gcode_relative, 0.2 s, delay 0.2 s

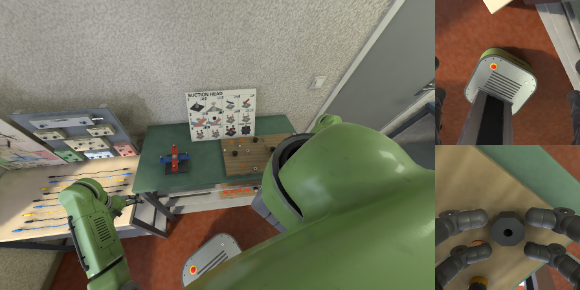R 203 -731 30, 0 0 -100, -98 -18 0, 31, tips 18 -24 131, 18 23 131, -18 23 130, -18 -23 131. L 435 189 70, 0 0 -100, 48 -88 0, 126, tips 18 74 147, 18 -74 147, -18 -74 147, -18 74 147. Base. Head -35 52. Camera 94 -46 736, 51 -35 -79, -57 -82 0

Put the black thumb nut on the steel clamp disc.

T1 G91 G1 X-0.4 Y-0.6 Z-2.8 A0.0 B0.0 C0.0 S30.9
